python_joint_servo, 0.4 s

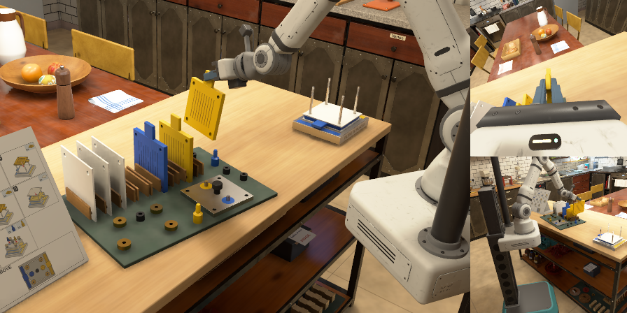R joints -37 29 119 23 -32 -2, 606 355 254, 82 36 -46, 31 -93 -17, 10. Torso joints 550. Base. Camera -692 854 775, 80 -36 -48, -38 -92 5
arm.servo_j([-0.647, 0.512, 2.073, 0.394, -0.566, -0.033])
arm.gripper.move(0.010)
torso.move(0.550)
base.move(0.000, 0.000, 0.000)

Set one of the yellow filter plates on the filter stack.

arm.servo_j([-0.390, 0.512, 2.123, -0.124, -0.634, 0.494])
arm.gripper.move(0.000)
